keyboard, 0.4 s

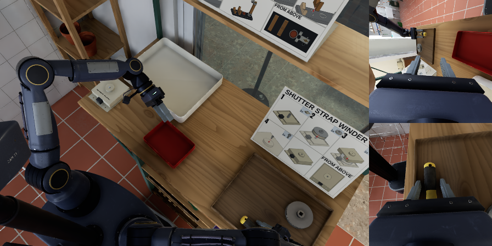R 273 1131 133, -57 64 51, 66 0 75, 50. L -69 899 502, 57 55 -61, -37 83 40, 52. Base. Camera 1157, 0 88 47, 100 0 0

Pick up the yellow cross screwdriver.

R> x39
